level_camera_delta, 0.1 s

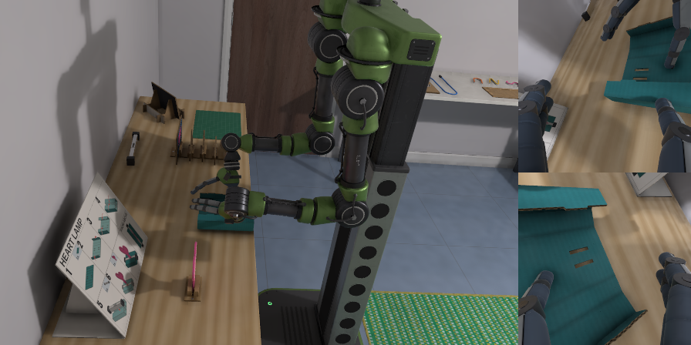R -79 1046 1451, -52 70 -49, -85 -45 26, 126, tips 0 -75 145, 12 74 147, -12 74 147. L -65 984 1308, -60 53 59, 77 59 26, 126, tips 0 75 146, 12 -74 147, -12 -74 147. Base. Camera 1098, 5 53 85, 100 -10 0

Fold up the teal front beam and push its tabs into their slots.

R503511500503500504500t500488495i500500500m500500500 L499503509500500500500t500501500i500500500m500499500 B500500500
